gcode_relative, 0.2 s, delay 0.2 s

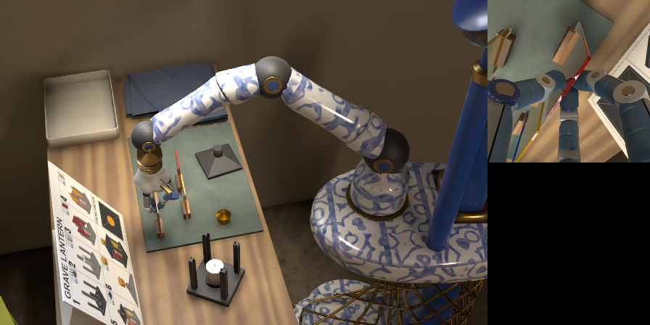R 634 -16 939, 2 -1 -100, 98 19 2, 6, tips 0 -12 146, 10 6 147, -8 5 147. Base. Camera 426 1212 2384, -1 -69 -73, -100 3 -1

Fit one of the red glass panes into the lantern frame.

G91 G1 X-3.4 Y2.7 Z31.0 A0.0 B0.0 C-1.5 S33.3
M100 (thumb) 0.0 20.8 -18.3
M100 (index) -21.5 -13.0 -27.9
M100 (middle) 21.9 -13.1 -29.3
